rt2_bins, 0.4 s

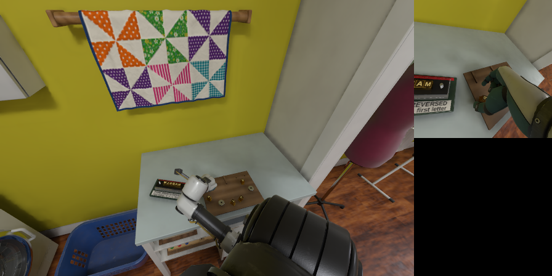R 356 -396 87, 19 2 -98, 9 -100 0, 29, tips 15 16 125, 15 77 125, 6 44 73, -10 40 66, -21 39 59. Base. Head -50 39. Camera 46 -69 771, 51 -59 -63, -76 -65 0

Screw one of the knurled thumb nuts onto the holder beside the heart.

0 68 105 121 128 110 86 177 128 130 128 128 128 128 128 128 128 128 128 128 128 128 128 128 128 128 128 128
